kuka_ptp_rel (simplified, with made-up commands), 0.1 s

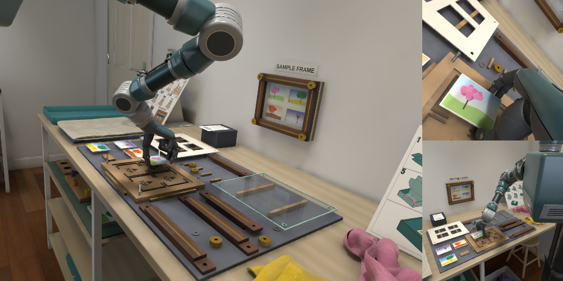R joints 33 70 -89 119 12 -82 128, 322 -341 853, -7 -5 -100, 57 -82 0, 58, tips 15 11 124, 24 84 125, 6 83 125, -10 42 56, -22 42 51. Torso joints 847. Base. Camera -589 -443 1188, 96 -5 -27, -3 -99 10

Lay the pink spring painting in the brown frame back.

PTP_REL {A1 -0.39, A2 -0.03, A3 -0.13, A4 -0.79, A5 -0.10, A6 1.67, A7 -0.18}
GRIP(43.2)
SET_thumb({thumb_x -1.6, thumb_y -1.3, thumb_z -0.1})
SET_index({index_x 0.6, index_y 1.0, index_z 0.2})
SET_middle({middle_x 0.0, middle_y 1.0, middle_z 0.8})
SET_ring({ring_x -0.9, ring_y 1.7, ring_z -0.2})
